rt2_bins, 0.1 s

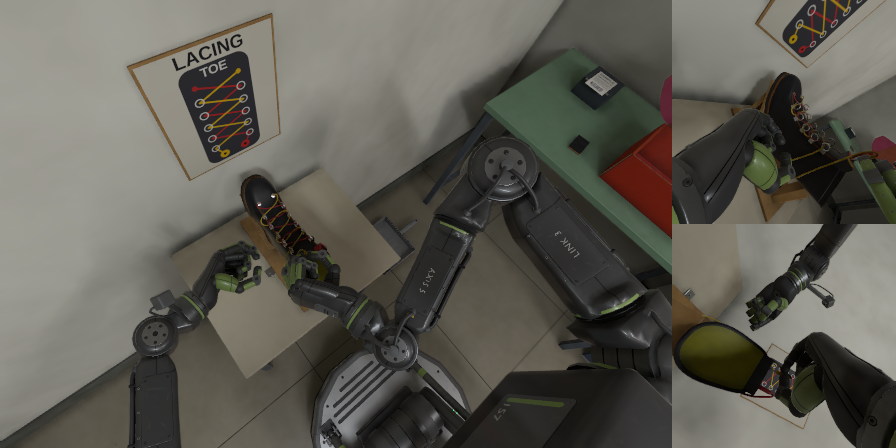R 476 25 236, 90 -41 -13, 41 91 -3, 0, tips 16 37 106, 19 52 108, 7 44 63, -10 43 56, -22 41 51. L 529 86 145, -40 -90 -17, -91 37 18, 5, tips 17 -32 106, 18 -62 108, 6 -43 74, -10 -40 66, -21 -39 59. Base. Camera 314 154 800, 27 -34 -90, -62 -78 11

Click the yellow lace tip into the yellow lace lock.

0 128 128 128 133 128 127 255 128 128 128 128 128 128 128 128 128 128 128 128 128 128 128 128 128 128 128 128 128 241 128 128 128 128 128 128 128 128 128 128 128 128 128 128 128 128 128 128
